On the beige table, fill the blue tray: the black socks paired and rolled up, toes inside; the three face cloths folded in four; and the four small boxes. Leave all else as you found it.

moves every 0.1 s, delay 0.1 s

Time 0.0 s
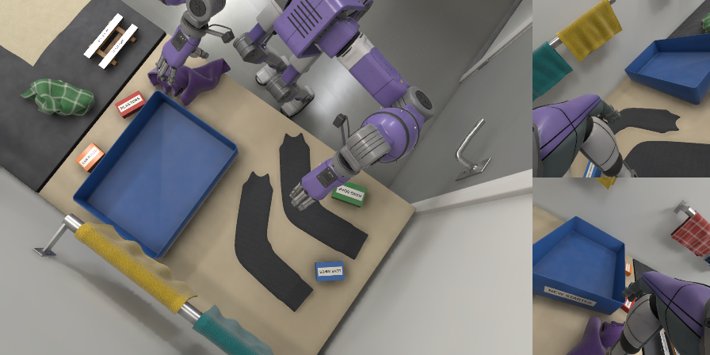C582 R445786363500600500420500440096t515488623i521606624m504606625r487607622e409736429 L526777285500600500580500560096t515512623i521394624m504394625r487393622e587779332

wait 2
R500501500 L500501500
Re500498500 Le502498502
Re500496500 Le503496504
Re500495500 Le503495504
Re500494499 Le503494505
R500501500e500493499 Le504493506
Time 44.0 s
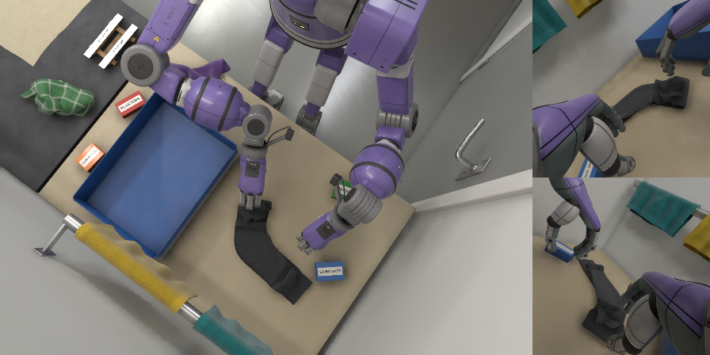C582 R490807283497597474486474404045t515517624i521577625m504577625r487577622e428752352 L528806257500600500578500563040t515481624i521425625m504425625r488425622e581787329

R495501515 L494500515500501500500 B511510502
R495499516500501500500 L494500516 B512511503
R495500517 L494500516 B512511503
R494500516 L494500515e497505511 B512511502
R494500516 L494500516 B512510502
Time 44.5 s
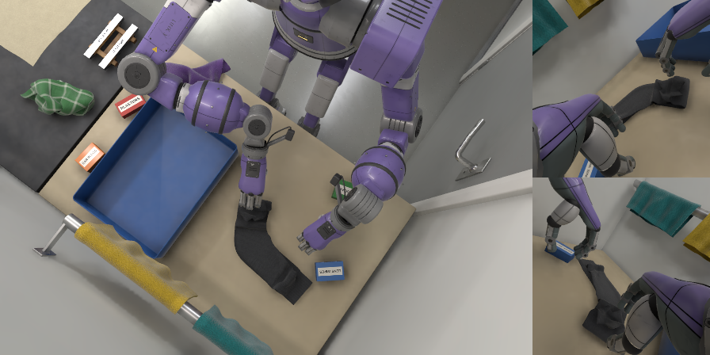C582 R491807283497597474486474404045t515517624i521577625m504577625r487577622e426752347 L528805257500600500578500563040t515481624i521425625m504425625r488425622e584789327

R494500515 L494500515500501500500 B511510502
R495501514 L494500513 B511509502
R496501513500501501500 L495500512 B510509502
R496500512 L496500511 B509508502
R496500511 L496500511 B508507501
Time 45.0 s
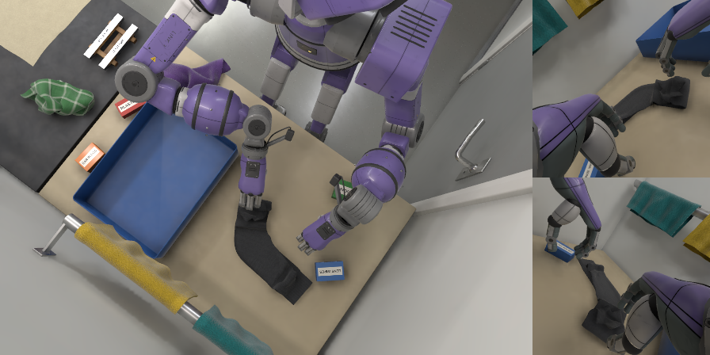C582 R490807283496597474486474404045t515517624i521577625m504577625r487577622e425753344 L528805257500600500578500563040t515481624i521425625m504425625r488425622e586791324

R497500509e496498503 L497500509 B507506501
R497500508 L497500508 B506505501
R498500506 L498500506 B504504501
R499500504 L498500504 B503503500
L499500503500501500500
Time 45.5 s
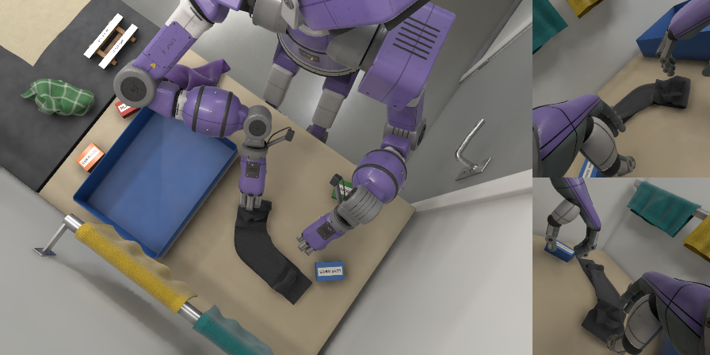C582 R490807283496597474487474404045t515517624i521577625m504577625r487577622e424753341 L528806257500600500578500563040t515481624i521425625m504425625r488425622e587792323

hold
hold
R500500501t500502500r500499500
R501503502t500506500i500496500m500495500r500494500
R502506503500501500500
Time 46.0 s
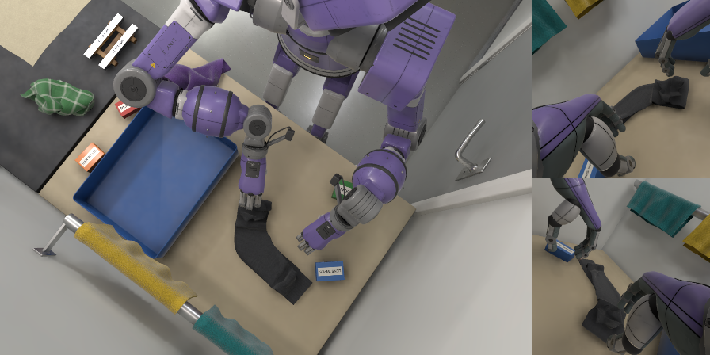C582 R490807283496597474487474404044t515518624i521577625m504577625r487577622e424753341 L528806257500600500578500562040t515481624i521425625m504425625r488425622e588792323

R502509504t500505500i500496500m500495500r500494500
R503511506499501500500t500504500i500496500m500495500r500496500
R503511507499501500500i500496500
R503512507499502500500t501500500i500501500m499500500
R502512505t501506499i500498500m500499500
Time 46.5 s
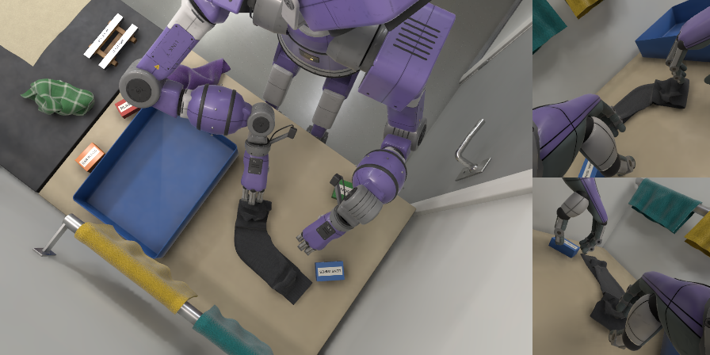C582 R492812286495596473485473405030t515525624i521570625m504569625r487569622e425757342 L528806257500600500578500562040t515481624i521425625m504425625r488425622e588792322

R502513504500501500500t500501500e504505501
R501513501501501499500t500504499i500498500r500496500e503503499
R501513498502500499500t499498500i500499500r500500499
R500511495502500500500r500501500
R499508491502500500500r500502500
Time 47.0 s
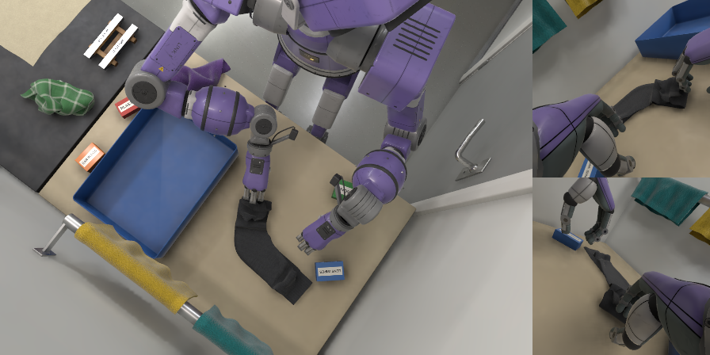C582 R493819287496597475483474405026t515527624i521569625m504569625r487567621e427761343 L528806257500600500578500562040t515481624i521425625m504425625r488425622e588792323

R498506489
R498503487502500500500
R498502487503500499500
R498502487504500499500
R498502490505500499500
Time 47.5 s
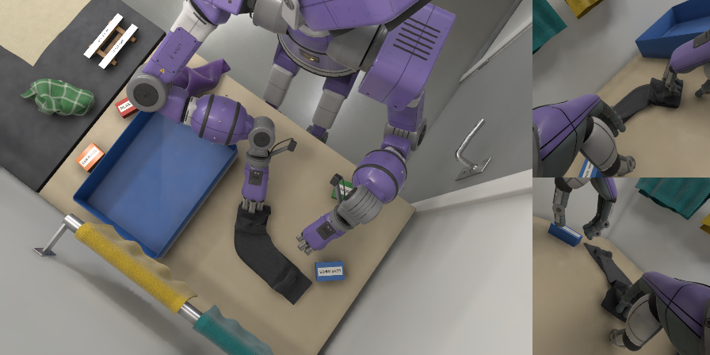C582 R492822281496598479483479404028t515526624i521568625m504568625r487569622e429760341 L528806257500600500578500562040t515481624i521425625m504425625r488425622e588792322

R499503493505500499500t500502500i500498500m500498500r500497500
R499503496502500500500t500504500i500496500m500495500r500495500
R499502497499500500500r500495500
R499502497497500500500i500496500m500495500r500495500e501499499
R499502498497500501500t500503500i500496500m500495500r500495500
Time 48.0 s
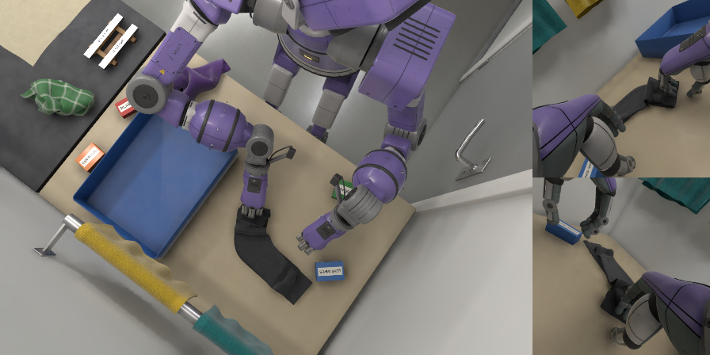C582 R491822278498599483482483403020t515529624i521565625m504564625r487564622e429759339 L528806257500600500578500562040t515481624i521425625m504425625r488425622e588792322

R499502498497500501500i500496500m500495500r500495500
R499502498t500503500i500496500m500495500r500494500
R499502498498500501500t500503500i500496500m500495500r500494500
R499502497497500501500i500496500m500495500r500494500
R500502498497500500500t500503500i500496500m500495500r500494500
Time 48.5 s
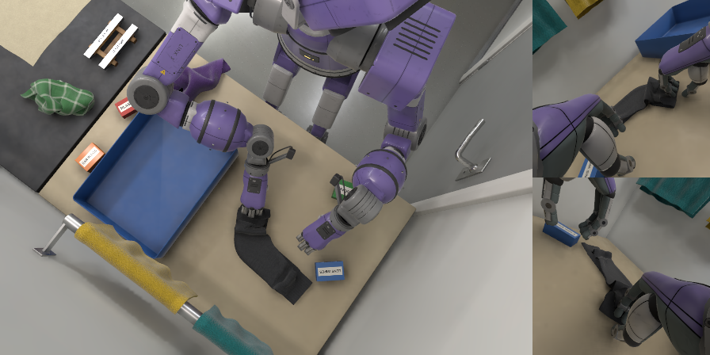C582 R491822277496598479483479404009t515533624i521559625m504556625r487556622e430759338 L528806257500600500578500562040t515481624i521425625m504425625r488425622e588792323

R500502498498500500500t500503500i500496500m500495500r500494500
Ri500496500m500495500r500494500
Rt500503501i500496500m500495500
Rt500503501i500496500m500496500
Rt500504501i500495500m500497500
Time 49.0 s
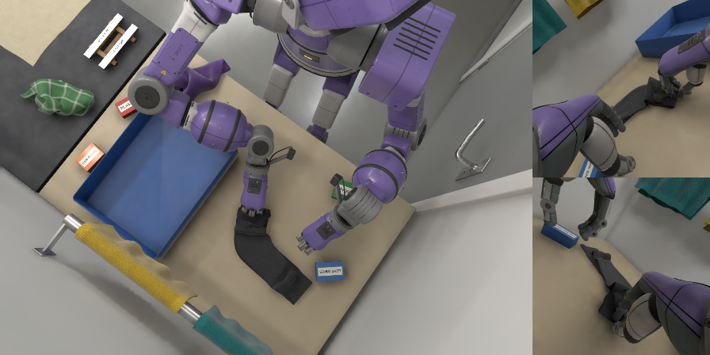C582 R491822276496597477483476404000t515537624i521553625m504549625r487548622e430759339 L528806257500600500578500562040t515481624i521425625m504425625r488425622e588792323

Rt500505500i500495499
R499502500t500506500i500495499
Rt500507500
Rt500508499
Rt501511496i499494498m500496498
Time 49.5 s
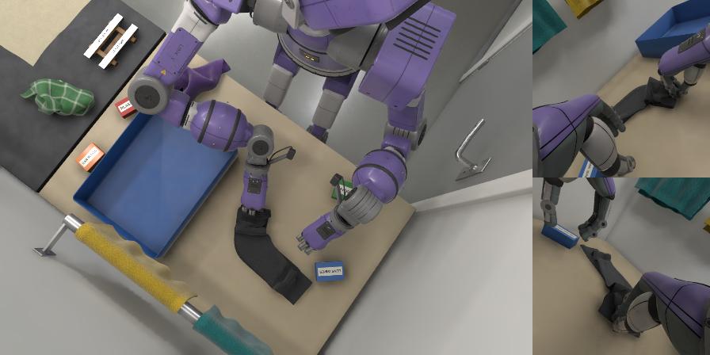C582 R491822276496597477483476404000t515541626i521550626m504548626r487547622e430759339 L528806257500600500578500562040t515481624i521425625m504425625r488425622e588792323

Rt502523491i498486494m500493496
Rt504533485i498480491m501490495
Rt505535483i499478489m502490494
Ri500478490
hold
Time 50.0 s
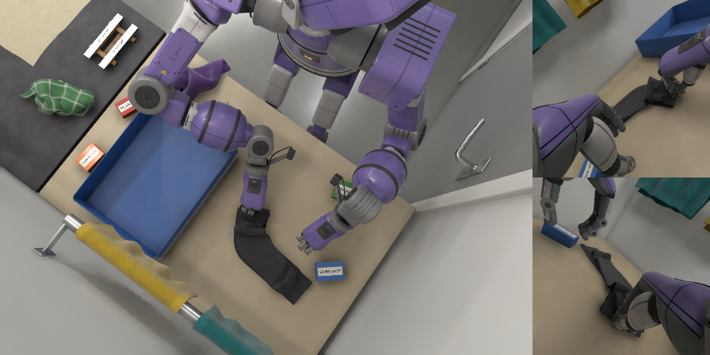C582 R491823276496597477483476404000t513545625i521550626m502546625r487547622e430759339 L528806257500600500578500562040t515481624i521425625m504425625r488425622e588792323

hold
Rt506531484i497480490
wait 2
R500497502t506530485
R501494504t504519491i498489495m502498497r500505500
R501490505t502496499i500504500m500511501r500513501
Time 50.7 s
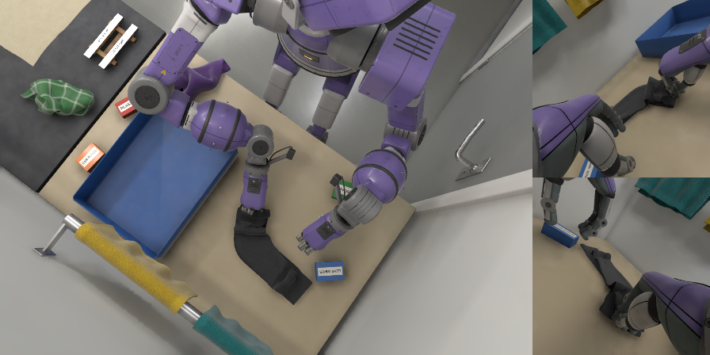C582 R491823276496597477483476404000t513547624i522550626m502546625r487547622e430759339 L528806257500600500578500562040t515481624i521425625m504425625r488425622e588792323

R501488506t502483501i500517500m501521501r500522500
R500487504t502480501i500516500m500517501r500517500
R500486501502500500500t501479501i500514500m501514500r501508499
R500486497503500500500i500508500m501508500r500506499e498490493
R500487494503500500500i500503499e499489492
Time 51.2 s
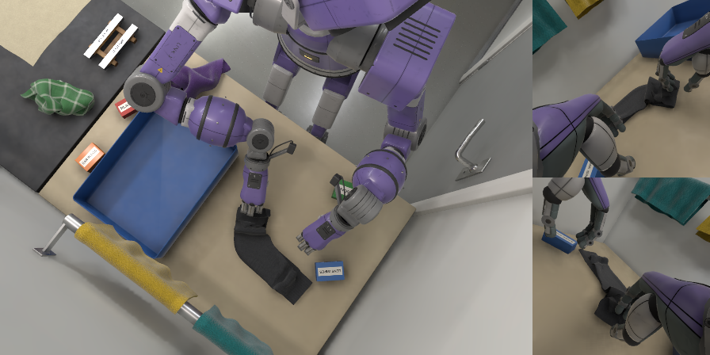C582 R491816278496597478483477404023t516529625i521568626m503566626r487568622e428757339 L528806257500600500578500562040t515481624i521425625m504425625r488425622e588792323

R500492490503500499500r500504500e500491492
R499498487504500499500
R499505489504500499500
R499509492503500499500
R499513496502500500500
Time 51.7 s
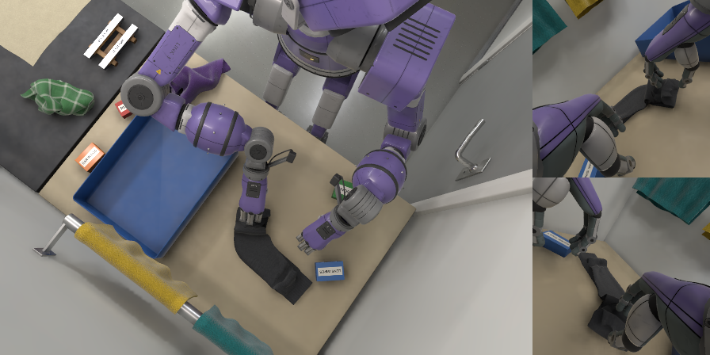C582 R491813273497599484483484403034t515522625i521571625m504571626r488572622e428753335 L528806257500600500578500562040t515481624i521425625m504425625r488425622e588792322

R500514498502500500500
R500515500
R500514500501500500500
R500511500
R500507500
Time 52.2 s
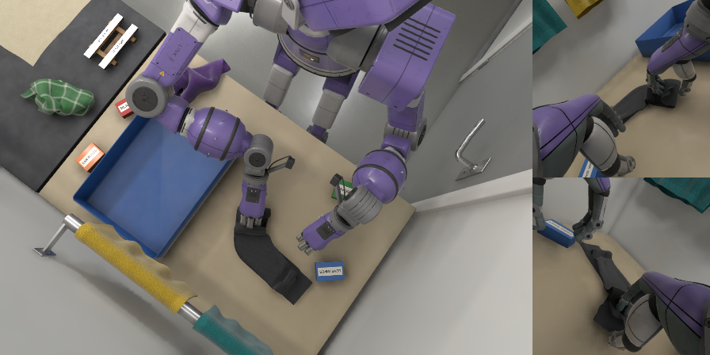C582 R491821272498599487483487402034t515522625i521571625m504571626r488572622e430756336 L528806257500600500578500562040t515481624i521425625m504425625r488425622e588792322

Re500498499
Rm500500499
hold
R499502500
hold
